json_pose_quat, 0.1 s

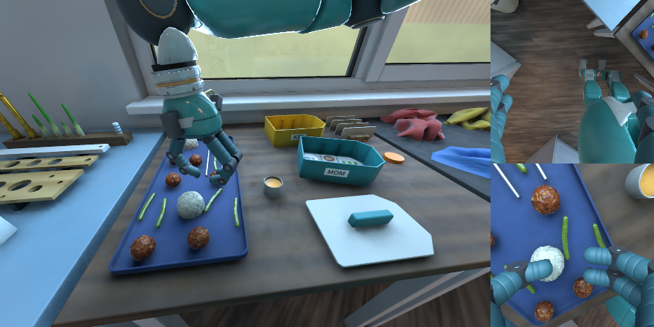R 375 -181 69, -11 -6 -99, -91 -40 13, 29, tips 0 -27 130, 12 18 131, -12 18 131. L 298 239 424, 0 0 -100, 0 -100 0, 126, tips 0 75 145, 12 -74 147, -12 -74 147. Base. Head -46 36. Camera 169 -63 266, 57 -58 -58, -72 -70 0
{"right": {"position": [0.375, -0.181, 0.069], "rotation": [0.055, 0.837, -0.544, -0.033], "gripper": 0.029, "thumb": [0.000, -0.027, 0.130], "index": [0.012, 0.018, 0.131], "middle": [-0.012, 0.018, 0.131]}, "left": {"position": [0.298, 0.239, 0.424], "rotation": [0.001, -1.000, 0.000, -0.001], "gripper": 0.126, "thumb": [0.000, 0.075, 0.145], "index": [0.012, -0.074, 0.147], "middle": [-0.012, -0.074, 0.147]}, "base": [0.000, 0.000, 0.000], "head": [-0.799, 0.622]}

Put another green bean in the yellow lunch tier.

{"right": {"position": [0.376, -0.182, 0.064], "rotation": [0.055, 0.836, -0.545, -0.033], "gripper": 0.022, "thumb": [0.000, -0.021, 0.130], "index": [0.012, 0.016, 0.131], "middle": [-0.012, 0.016, 0.131]}}
